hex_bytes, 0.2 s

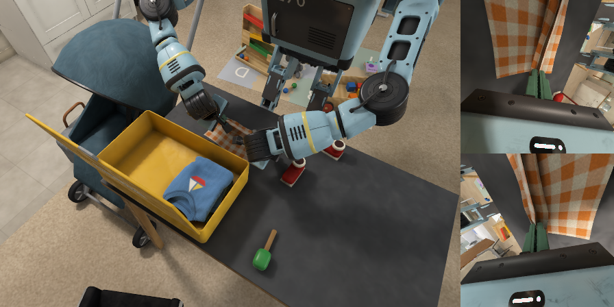R -26 778 687, 29 83 47, -51 55 -66, 2. L 137 778 544, 31 81 50, 49 -58 64, 2. Base. Camera 806, 0 82 57, 100 0 0

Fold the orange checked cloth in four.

8008008007F87F9807FFF8007FC7FD814805803FFF800800800
